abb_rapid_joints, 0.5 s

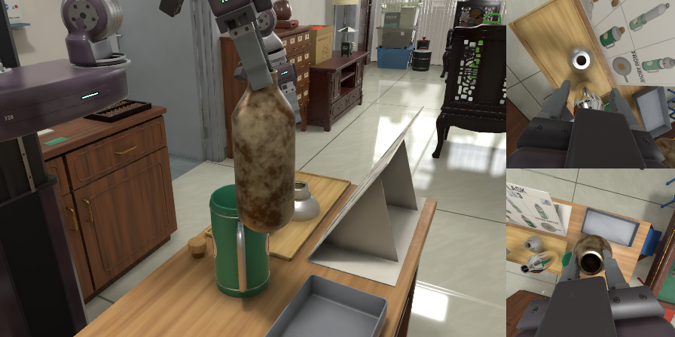R joints -25 33 7 77 1 44 0, 557 44 450, 30 15 -94, 42 -91 -1, 43. L joints 28 22 35 96 0 13 25, 432 389 281, 21 12 -97, 79 -61 10, 71. Torso joints 877. Base. Camera 838 -469 565, -46 79 -40, 87 49 -3
T_ROB_R: MoveAbsJ [-24.9,32.8,6.9,77.0,0.7,43.8,-0.3], vmax, fine, tool0;
T_ROB_R: g_MoveTo 43.0;
T_ROB_L: MoveAbsJ [28.3,21.8,35.1,96.2,-0.3,12.6,25.1], vmax, fine, tool0;
T_ROB_L: g_MoveTo 70.8;
Set_torso [876.7];
Set_base [0.0,0.0,0.0];

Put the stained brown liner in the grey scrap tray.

T_ROB_R: MoveAbsJ [-16.1,48.7,5.6,62.9,0.2,43.1,0.1], vmax, fine, tool0;
T_ROB_R: g_MoveTo 33.1;
T_ROB_L: MoveAbsJ [22.8,11.7,39.7,107.4,-0.3,3.1,9.7], vmax, fine, tool0;
T_ROB_L: g_MoveTo 69.3;
Set_base [0.0,0.1,0.0];
